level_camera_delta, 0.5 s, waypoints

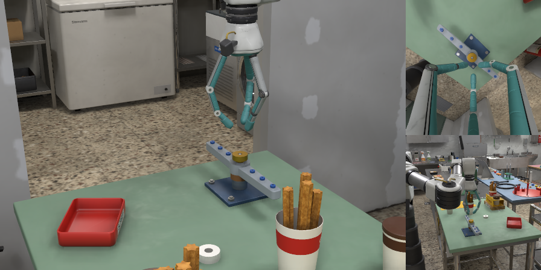R 71 377 1058, 0 100 0, -61 0 79, 29, tips 0 -22 198, 18 10 198, -18 10 198. Base. Camera 522, 0 36 93, 100 1 0

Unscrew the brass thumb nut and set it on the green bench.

R502529486499507500516t500493502i508503502m492504502 B500500500
